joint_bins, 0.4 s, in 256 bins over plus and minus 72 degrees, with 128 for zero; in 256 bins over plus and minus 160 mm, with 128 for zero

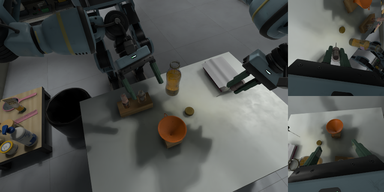R joints 110 22 -97 111 21 -77 -94, 567 -8 170, 68 17 -71, 25 -97 0, 96. L joints 106 25 -56 36 87 -95 -46, 660 270 138, -23 -45 -86, -73 -51 46, 23. Torso joints 162. Base. Camera 862 -95 565, -56 14 -82, 35 93 -8

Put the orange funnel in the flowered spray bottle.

127 118 129 93 132 150 117 242 128 128 128 128 128 128 128 30 128 128 128 128
